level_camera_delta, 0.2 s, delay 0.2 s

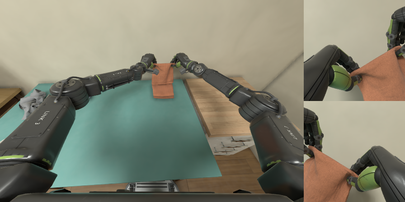R 141 348 660, -43 67 61, -23 -73 65, 4, tips 16 34 125, 20 53 126, 3 52 127, -12 47 122, -27 49 109. L 18 348 654, 36 67 65, -15 73 -67, 2, tips 17 -35 124, 22 -52 126, 4 -51 126, -13 -47 122, -28 -49 109. Base. Head 0 48. Camera 1370, 0 74 67, 100 0 0

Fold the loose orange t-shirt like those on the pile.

R498467531497500499496t501520493i499486495m501494497r500500500l500500500 L498467530497500501498t500482494i498511495m500505497r500500500l500499500 B500500500 E501500
